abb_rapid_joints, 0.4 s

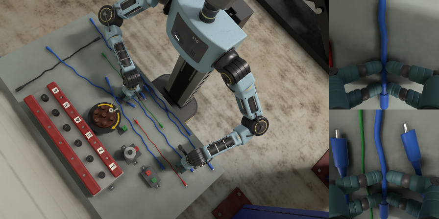R joints 53 28 -89 103 54 -81 77, 362 -52 -8, 0 0 -100, 100 1 0, 3, tips 19 -9 108, 19 10 108, -19 10 108, -19 -10 108. L joints -14 57 -3 104 54 -82 14, 357 417 -8, 0 0 -100, -100 0 0, 3, tips 19 9 109, 19 -10 109, -19 -10 109, -19 10 109. Torso joints 758. Base. Camera 710 322 1263, -33 -14 -93, -76 62 17
T_ROB_R: MoveAbsJ [53.2,28.0,-89.4,103.0,54.3,-81.4,76.7], vmax, fine, tool0;
T_ROB_R: g_MoveTo 2.9;
T_ROB_R: Set_thumb [18.5,-9.0,108.4];
T_ROB_R: Set_index [18.6,10.1,108.3];
T_ROB_R: Set_middle [-18.6,10.0,108.2];
T_ROB_R: Set_ring [-18.6,-9.9,108.2];
T_ROB_L: MoveAbsJ [-13.5,56.7,-3.2,104.2,53.7,-82.2,13.7], vmax, fine, tool0;
T_ROB_L: g_MoveTo 3.1;
T_ROB_L: Set_thumb [18.6,9.1,108.9];
T_ROB_L: Set_index [18.6,-10.2,108.7];
T_ROB_L: Set_middle [-18.6,-10.0,108.8];
T_ROB_L: Set_ring [-18.6,10.0,108.8];
Set_torso [757.9];
Set_base [0.0,0.0,0.0];

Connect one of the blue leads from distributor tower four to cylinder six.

T_ROB_R: MoveAbsJ [54.9,29.2,-87.6,106.9,56.3,-84.7,77.8], vmax, fine, tool0;
T_ROB_R: g_MoveTo 0.0;
T_ROB_R: Set_thumb [18.5,-5.0,105.4];
T_ROB_R: Set_index [18.6,3.1,104.4];
T_ROB_R: Set_middle [-18.6,4.0,104.3];
T_ROB_R: Set_ring [-18.6,-3.8,104.2];
T_ROB_L: MoveAbsJ [-15.3,59.1,0.7,108.0,56.3,-85.2,15.1], vmax, fine, tool0;
T_ROB_L: g_MoveTo 0.0;
T_ROB_L: Set_thumb [18.6,5.0,105.7];
T_ROB_L: Set_index [18.6,-3.1,104.5];
T_ROB_L: Set_middle [-18.6,-3.8,104.7];
T_ROB_L: Set_ring [-18.6,4.0,104.8];
Set_base [0.2,0.2,0.0];
